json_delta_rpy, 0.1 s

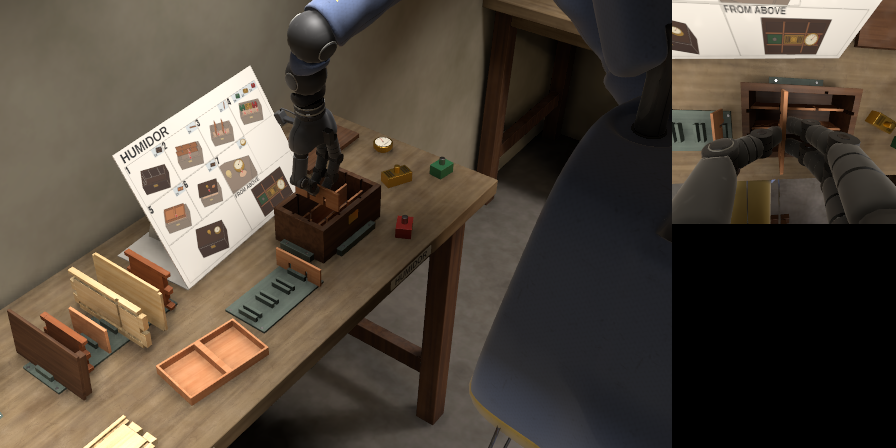R 722 -59 136, 2 -10 -99, 12 -99 10, 0, tips 0 -12 175, 15 9 178, -15 9 177. Base. Camera -328 948 1175, 55 -56 -62, -71 -70 0

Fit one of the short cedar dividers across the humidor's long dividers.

{"arm": {"position": {"x": 0.1, "y": -0.5, "z": -2.4}}}
